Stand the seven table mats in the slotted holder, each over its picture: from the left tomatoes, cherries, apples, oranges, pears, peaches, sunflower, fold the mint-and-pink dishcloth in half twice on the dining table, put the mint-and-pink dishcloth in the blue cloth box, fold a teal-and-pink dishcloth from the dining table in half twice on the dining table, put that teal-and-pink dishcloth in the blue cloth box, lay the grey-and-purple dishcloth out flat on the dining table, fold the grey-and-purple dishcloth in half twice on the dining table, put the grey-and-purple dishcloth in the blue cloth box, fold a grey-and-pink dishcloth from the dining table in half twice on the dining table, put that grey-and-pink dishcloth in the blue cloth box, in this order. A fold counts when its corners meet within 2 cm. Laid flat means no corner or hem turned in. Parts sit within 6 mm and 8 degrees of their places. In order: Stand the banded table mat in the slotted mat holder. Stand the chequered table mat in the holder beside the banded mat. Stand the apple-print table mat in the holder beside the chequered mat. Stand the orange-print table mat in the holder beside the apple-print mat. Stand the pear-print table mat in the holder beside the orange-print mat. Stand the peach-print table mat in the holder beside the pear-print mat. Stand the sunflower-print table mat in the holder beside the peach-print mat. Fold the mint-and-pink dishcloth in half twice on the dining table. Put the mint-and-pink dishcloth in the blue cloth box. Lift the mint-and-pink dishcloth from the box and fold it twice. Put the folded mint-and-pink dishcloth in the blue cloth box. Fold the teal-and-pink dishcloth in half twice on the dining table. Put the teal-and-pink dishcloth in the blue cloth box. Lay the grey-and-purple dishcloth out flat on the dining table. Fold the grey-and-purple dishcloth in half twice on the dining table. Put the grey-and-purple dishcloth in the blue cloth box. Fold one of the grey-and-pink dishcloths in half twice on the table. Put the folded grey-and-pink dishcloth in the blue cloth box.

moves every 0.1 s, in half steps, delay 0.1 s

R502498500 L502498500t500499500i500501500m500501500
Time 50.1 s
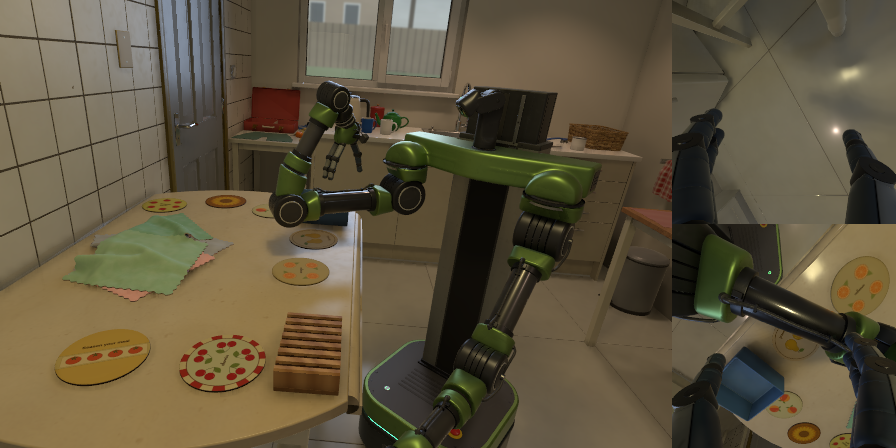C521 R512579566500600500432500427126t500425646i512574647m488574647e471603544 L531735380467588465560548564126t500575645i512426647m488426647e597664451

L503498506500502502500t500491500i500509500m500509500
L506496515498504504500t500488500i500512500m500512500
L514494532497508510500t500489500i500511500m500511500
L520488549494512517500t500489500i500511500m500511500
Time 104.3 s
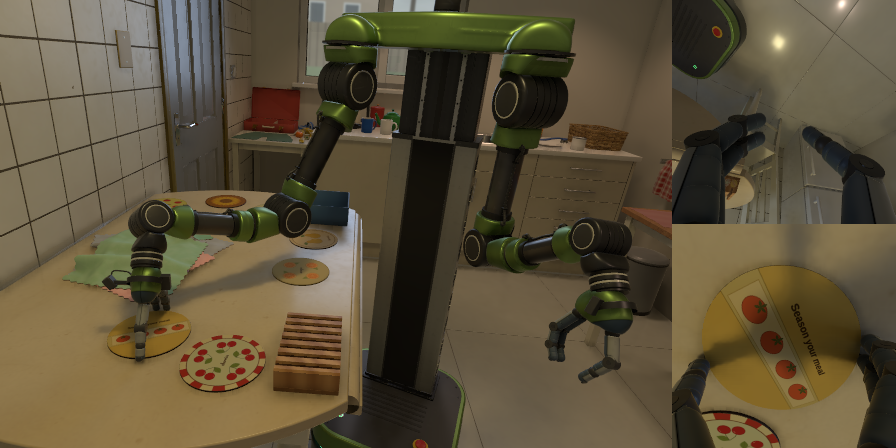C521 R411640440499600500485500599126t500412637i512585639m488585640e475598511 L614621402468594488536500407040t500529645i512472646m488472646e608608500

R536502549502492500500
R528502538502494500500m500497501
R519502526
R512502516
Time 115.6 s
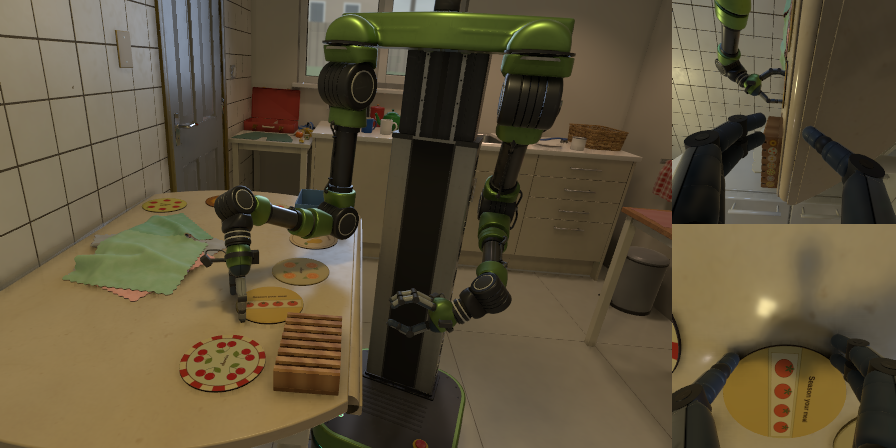C521 R451639467500600501471499596101t500441646i512558646m488559646e509608538 L544641467400500501500600500040t500529645i512472646m488472646e626593542

R569500508500510500500m500499500 L486500502500502500500
R576500507500510500500 L484500502
R574500505498510500500t500500501 L484500502
R572500503498508500500 L484500500498502500500
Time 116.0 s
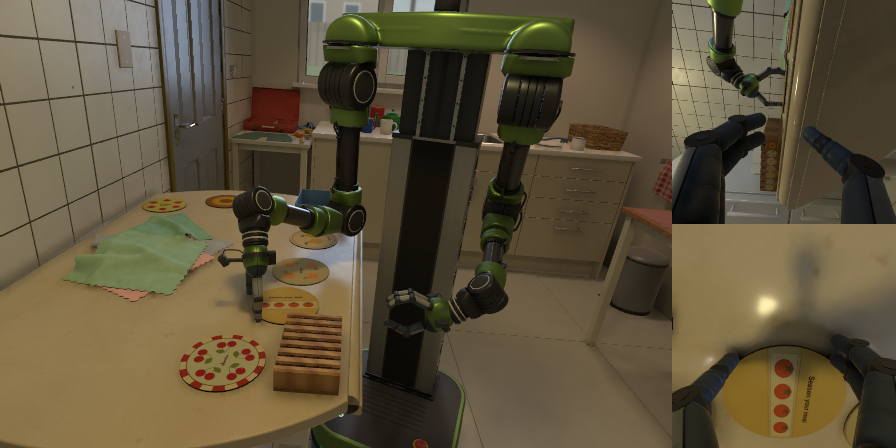C521 R463639468500600501477499597101t500441645i512558646m488558646e516608546 L542641467400500502500600500040t500529645i512472646m488472646e630594540

R570500503 L484500500
R570500501500504498500 L482500502500504500500
R570500501500504498500 L482500502
R569500498 L482502502
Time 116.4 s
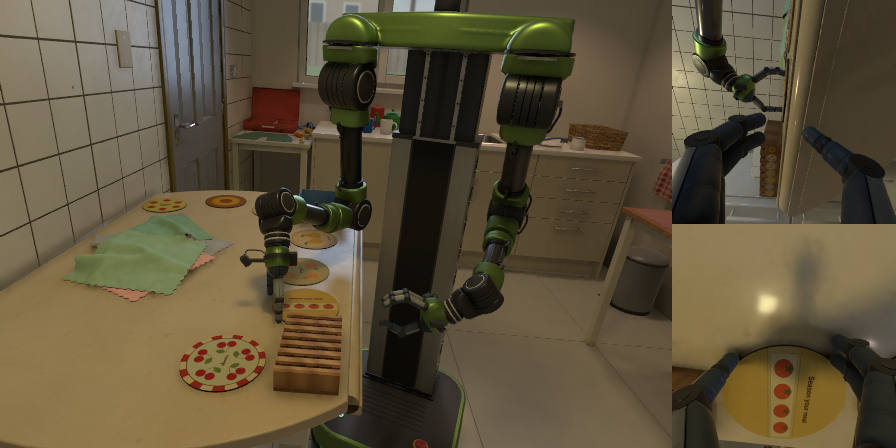C521 R475639468500600501480499598101t500440646i512558646m488558646e519606554 L539641467400500504500600500040t500529645i512472646m488472646e633595536

R569500498498504500500 L484502500500502500500
R565500498 L484500502
R559500499 L484500502
R549500498 L484500502500502500500
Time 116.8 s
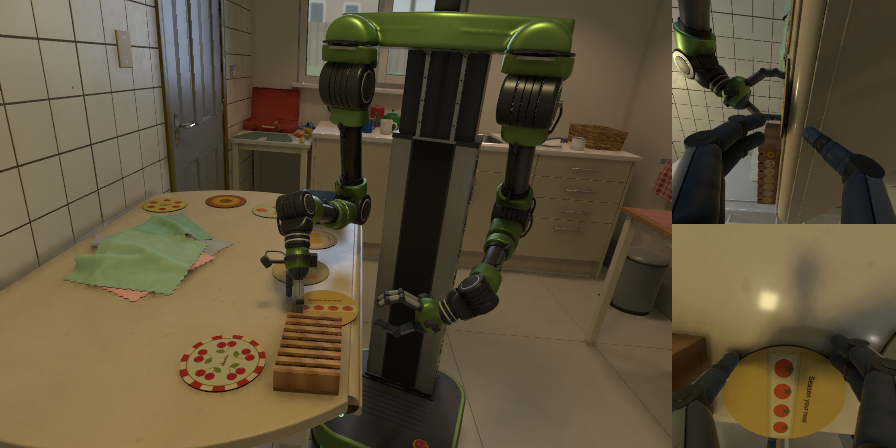C521 R486639468500600500482500598101t500440646i512558646m488558646e519605561 L536642468400500505500600500040t500529645i512472646m488472646e635596533

R540500499 L484502500
R534500498 L486500500
R528500499 L488500501
R520500498 L492500501498502500500
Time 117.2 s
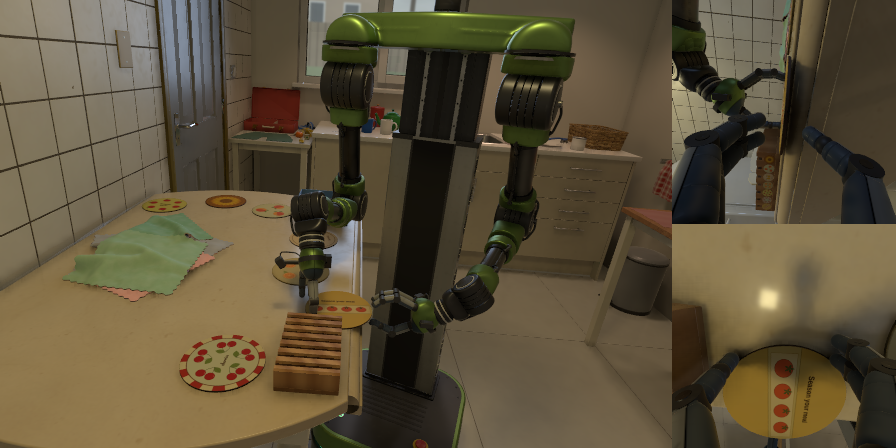C521 R494639467500600500482500598101t500441646i512558646m488558646e517604564 L533642468400500506500600500040t500529645i512472646m488472646e636596530

hold
hold
hold
hold
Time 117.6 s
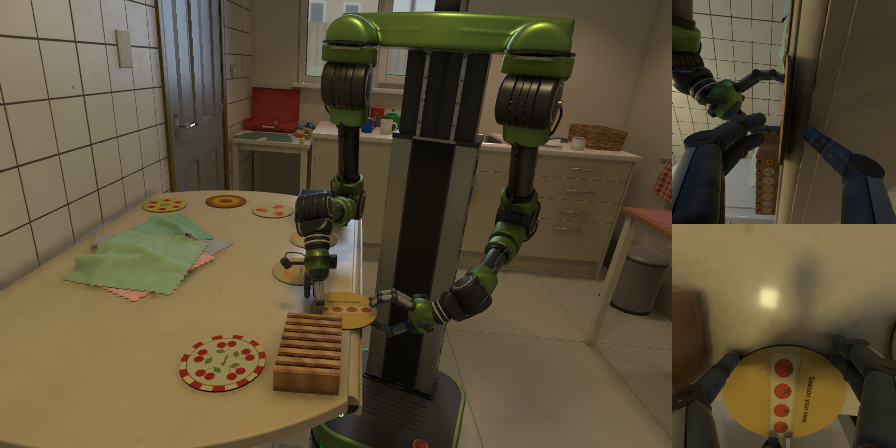C521 R495639467500600501482499598101t500441646i512558646m488559647e516604564 L532642468400500507500600499040t500529645i512472646m488472646e636597530

Rm500499501
hold
R500502500
R500504500
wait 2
R496494500 Lt500496500i500503500m500503500
R492482499m500499500 Li500504500m500504500
R480460496500498500500 Lt500496500
R465442494500492500500 Lt500496500i500504500m500504500
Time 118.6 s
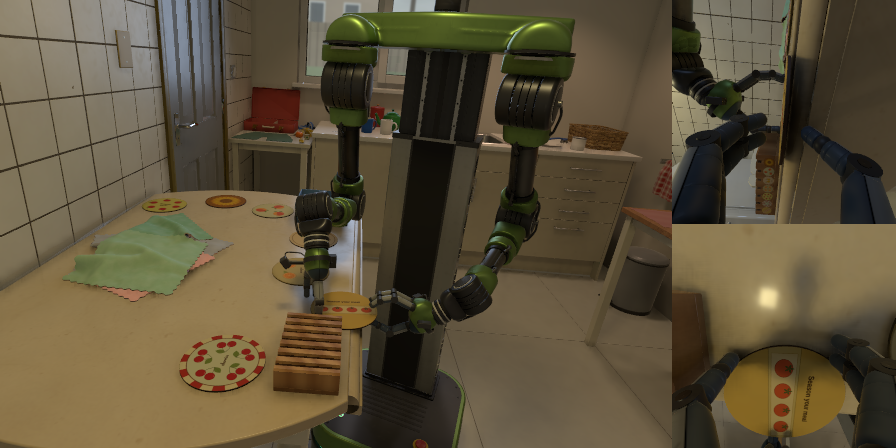C521 R494636467500600500482500598100t500441646i512558646m488558647e516605563 L532642468400500507500600499033t500525645i512475646m488475646e636597530

R441440485500480500500m500501500 Lt500496500i500504500m500504500
R420450478500470500500 Lt500496500
R407464473500462500500 Lt500496500i500504500m500504500
R403474470500458500500 Lt500496500i500504500m500504500
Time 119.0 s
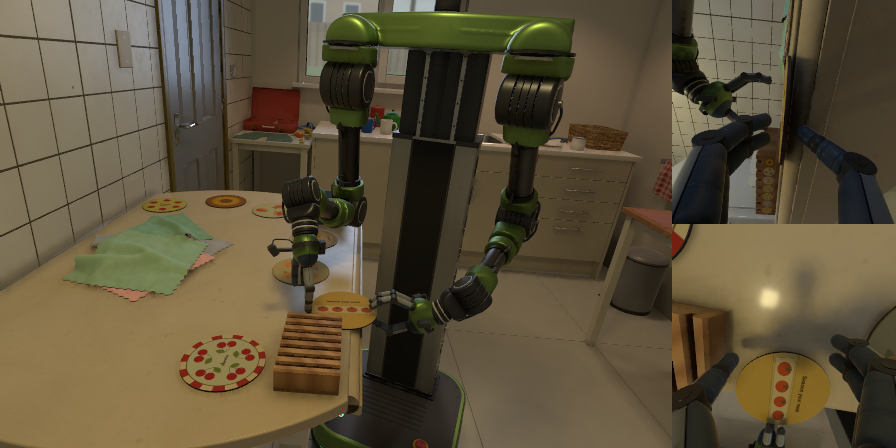C521 R484628465500600500470500595101t500441646i512558646m488558647e514608549 L532642468400500507500600499025t500521645i512479646m488479646e637597530

R404480460500456500500 Lt500496500
R412486447500458502500 Lt500496500i500504500m500504500
R422494426500460502500 Lt500496500i500504500m500504500
R436502412500462502500 Lt500496500
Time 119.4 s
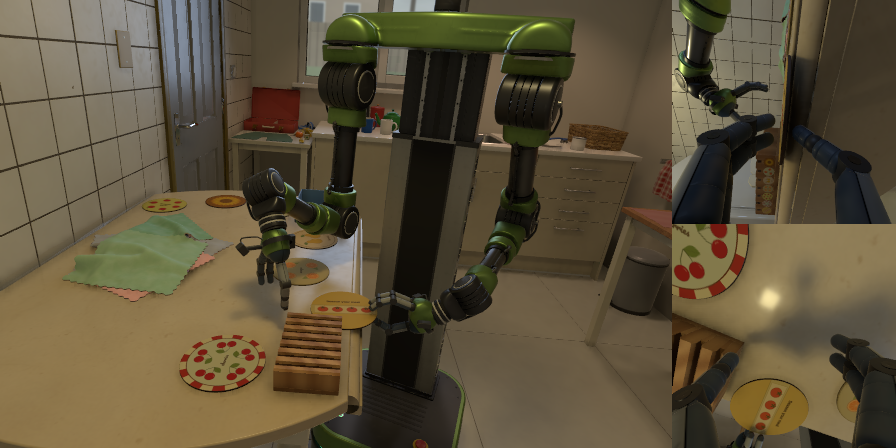C521 R468625457500600500447500585101t500441646i512558646m488558647e503608531 L532642468400500507500600499016t500517645i512483646m488483646e637597530

R446508399502464500500 Lt500496500i500504500m500504500
R455512394500466500500 Lt500496500i500504500m500504500
R457514390500468500500 Lt500496500
R459514390498470500500 Lt500496500i500504500m500504500
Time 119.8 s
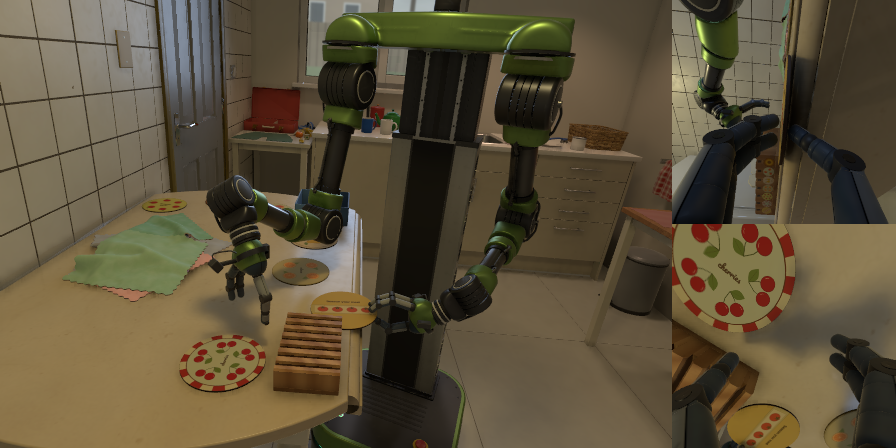C521 R457627437500600501428499570101t500441646i512558646m488558647e491604514 L532642468400500507500600499006t500511645i512488646m488488646e637597530

R459512390498470500500 Lt500496500i500504500m500504500
R461512390498468502500 Lt500496500i500504500m500504500
R461512390498468502500 Lt500501500i500499500m500501500
R459512392498470502500 Lt500489495i500508497m500508497
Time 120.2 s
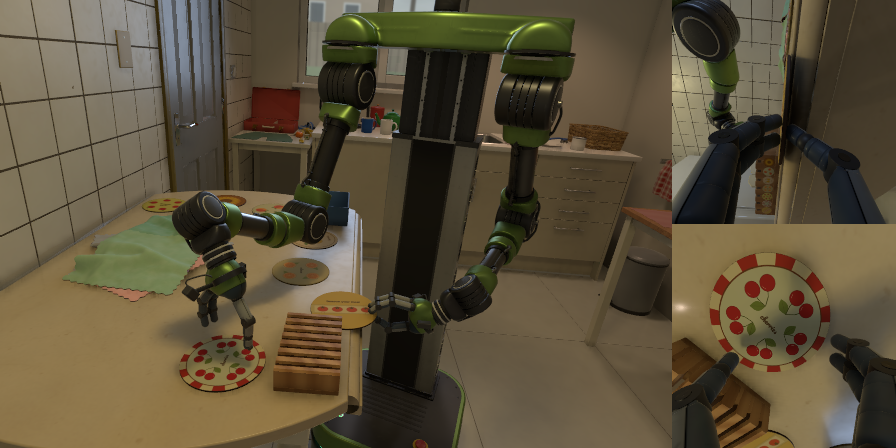C521 R451629421500600501418499557101t500441646i512558646m488558647e482595497 L532642468400500507500600499002t500509646i512490647m488490647e637597530

R462512401498472500500 Lt500478487i500517492m500516492
R466510413498474500500 Lt500470480i500523487m500523487
R475506437498480502500 Lt500472481
R483502458498488502500 Li500523488m500523488
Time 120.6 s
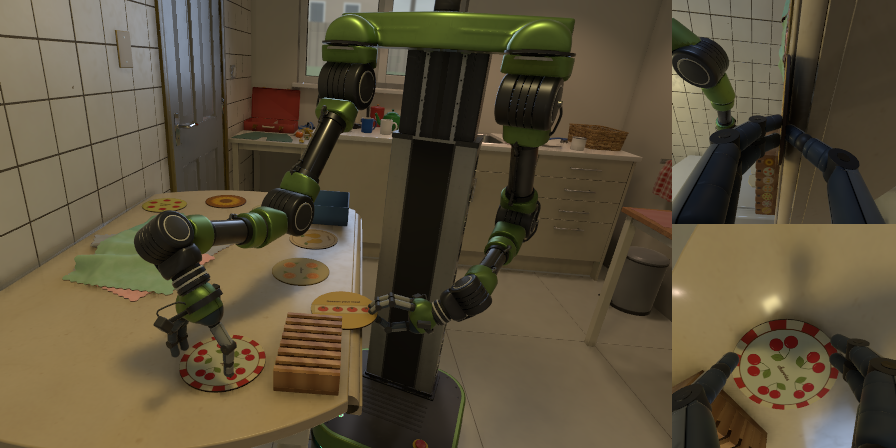C521 R444632402500600501409500541101t500441646i512558646m488558647e474582482 L532642468400500507500600499000t500507644i512491646m488492646e637597530

R492500479500494502500 Lt500473482
hold
hold
hold
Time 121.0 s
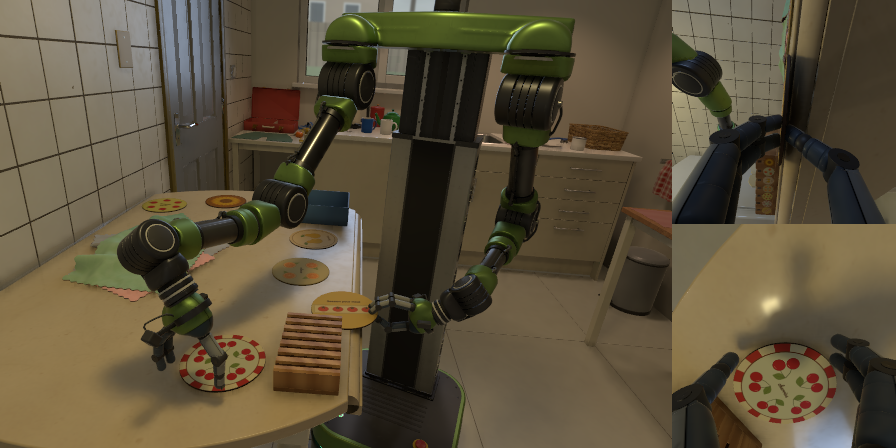C521 R443632399499600501408499539101t500441646i512558646m488558647e472579479 L532642468400500507500600499000t500507644i512491646m488492646e637597530

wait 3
R502498502
hold
hold
L502492500
L502486500
L502472500
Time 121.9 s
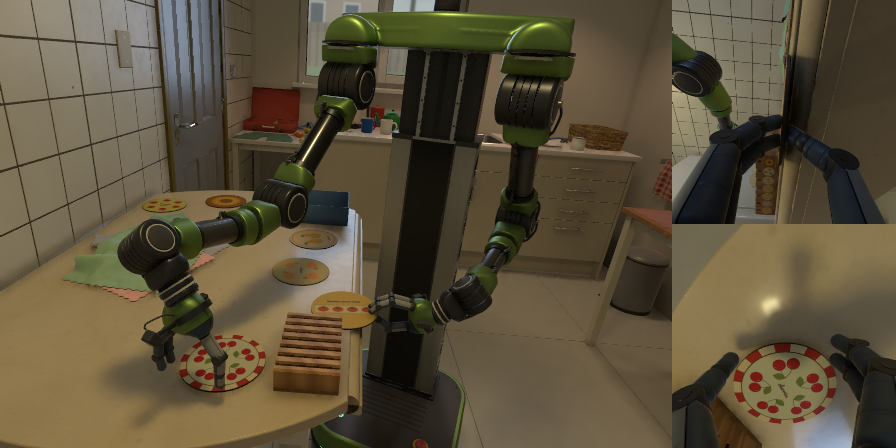C521 R443632400499600501408499539101t500441646i512558646m488558647e472579479 L532641468400500507500600499000t500507644i512491646m488492646e637596530

L502462502
L502454502
L502454502t500474483m500524487
L500462502500500502500
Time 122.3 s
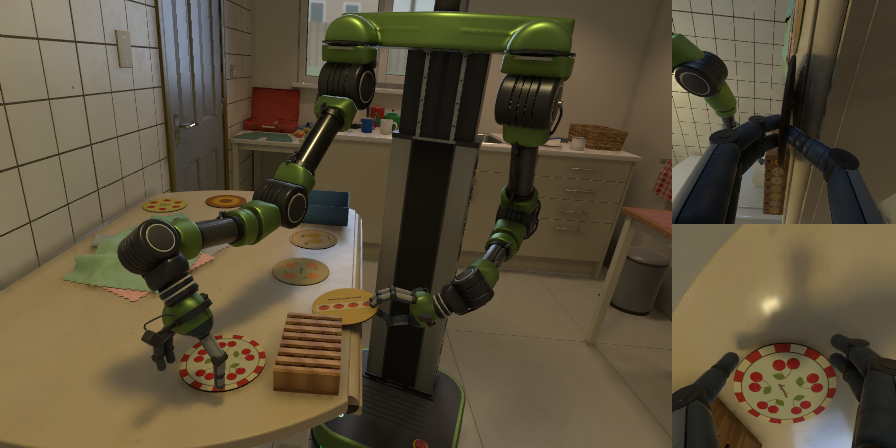C521 R443632400499600501408499539101t500441646i512558646m488558647e472579479 L532634468400500507500600499000t500506643i512491646m488491646e638595532

L500472500
L500484502
hold
hold
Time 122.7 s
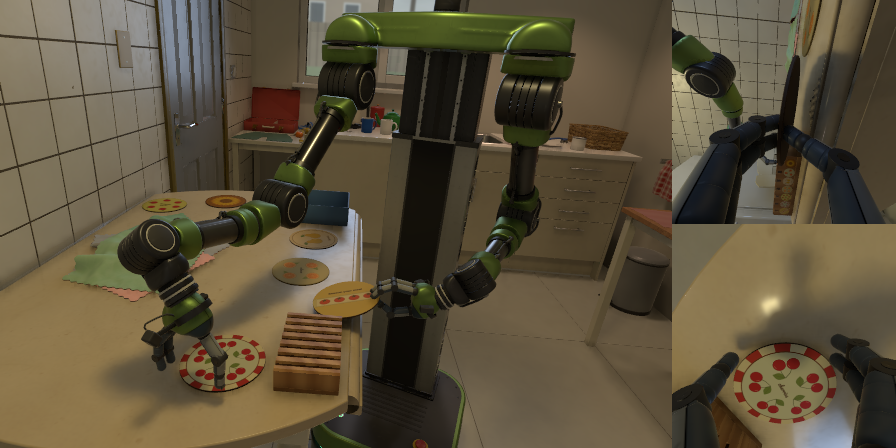C521 R443632400499600501408499539101t500441646i512558646m488558647e472579479 L532631468400500507500600499000t500506643i512491646m488491646e638595532

hold
Lt500475484i500524487
hold
L500498502
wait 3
L500494498498502498500
L499490494494504497500
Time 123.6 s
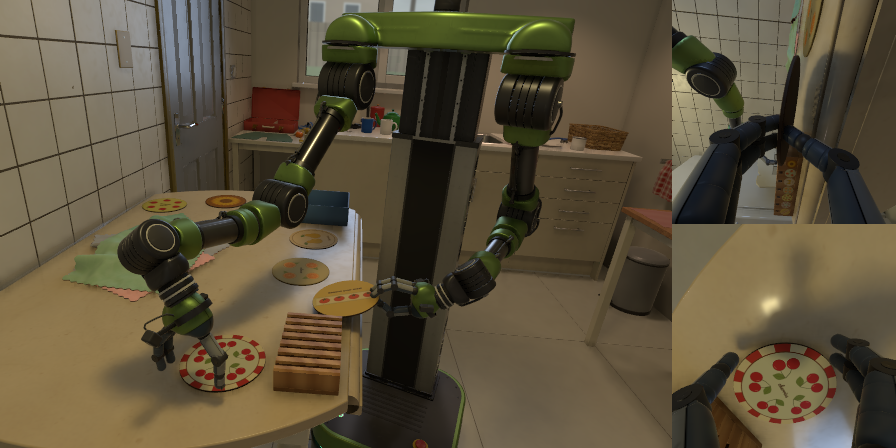C521 R443632400499600501408499539101t500441646i512558646m488558647e472579479 L532631468400500507500600499000t500506643i512491646m488491646e638595532

L496480483487506492500
L491472477481510490500
L487464470475514487500t500475485m500525486
L486458466472518484500
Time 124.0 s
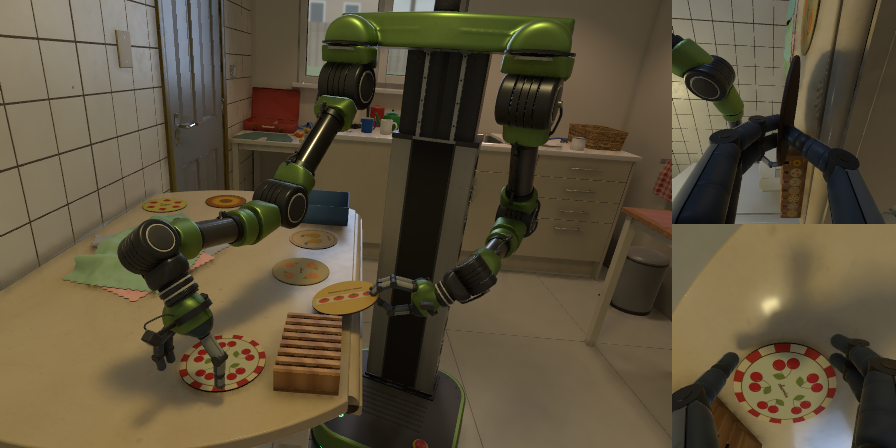C521 R443632400499600501408499539101t500441646i512558646m488558647e472579479 L531627465401505511504600492000t500506643i512491646m488491646e635597529

L486454462470520482500
L485454460468518482500
L485454460468518482500
L484454462468518482500
